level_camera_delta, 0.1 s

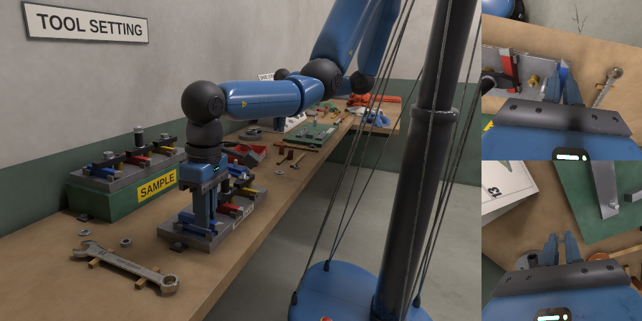R 181 329 1391, 0 100 0, 75 0 -66, 18. L -61 310 541, 0 100 0, -45 0 -90, 13. Base. Camera 375, 1 33 94, 100 -3 0

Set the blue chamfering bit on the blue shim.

R493478465500469500492 L500500500500500500494 B500500500
